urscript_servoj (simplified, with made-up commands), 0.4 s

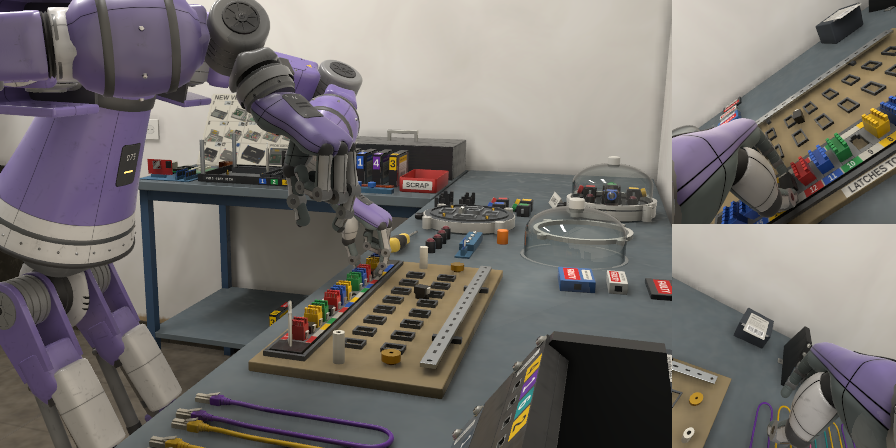R joints 109 72 -85 114 58 -74 62, 513 -321 218, 0 -1 -100, 96 -26 1, 19, tips 15 23 124, 15 70 125, 7 44 74, -10 40 66. L joints 97 47 -110 126 22 -71 98, 435 116 38, 3 -3 -100, -100 1 -4, 8, tips 15 -32 124, 15 -65 125, 7 -45 63, -10 -43 56. Torso joints 470. Base. Camera 797 -1075 384, -32 92 -21, 94 33 0
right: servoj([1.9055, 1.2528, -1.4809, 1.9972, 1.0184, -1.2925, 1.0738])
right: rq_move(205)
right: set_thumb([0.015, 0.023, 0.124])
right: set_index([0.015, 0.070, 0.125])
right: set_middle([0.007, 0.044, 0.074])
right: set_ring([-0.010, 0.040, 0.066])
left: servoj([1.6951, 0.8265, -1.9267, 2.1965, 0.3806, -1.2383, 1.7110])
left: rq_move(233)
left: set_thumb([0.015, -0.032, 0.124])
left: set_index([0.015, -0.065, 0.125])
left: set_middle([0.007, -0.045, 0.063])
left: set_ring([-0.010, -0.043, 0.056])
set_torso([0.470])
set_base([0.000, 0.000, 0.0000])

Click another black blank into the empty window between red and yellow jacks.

right: set_ring([-0.010, 0.040, 0.065])
left: rq_move(234)
left: set_thumb([0.015, -0.031, 0.124])
set_base([0.000, 0.000, 0.0001])
